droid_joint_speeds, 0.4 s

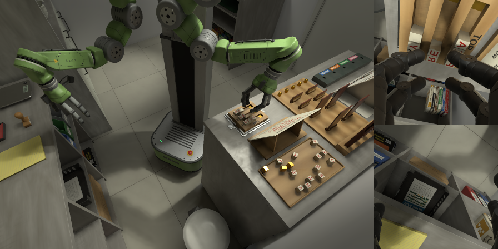R joints 7 -3 50 70 108 161 11, 503 -252 119, 0 0 -100, 0 100 0, 126, tips 18 -74 147, 18 74 147, -18 74 147, -18 -74 147. L joints 97 -55 87 70 90 -159 -128, 130 430 101, 33 -22 -92, 33 94 -10, 24, tips 18 20 147, 18 -20 147, -18 -20 146, -18 20 147. Torso joints 733. Base. Camera 750 458 736, -52 -30 -80, -45 89 -4

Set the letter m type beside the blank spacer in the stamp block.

[0.00, 0.01, -0.03, 0.01, 0.02, -0.02, 0.01, 0.00, 0.000, 0.000, 0.000, 0.000, 0.000, 0.000, 0.000, 0.000, 0.000, 0.000, 0.000, 0.000, -0.06, 0.88, 0.17, -0.95, 0.06, -0.02, 1.63, 0.80, 0.000, 0.000, 0.000, 0.000, 0.000, 0.000, 0.000, 0.000, 0.000, 0.000, 0.000, 0.000, 0.003, 0.000, 0.000, 0.000]
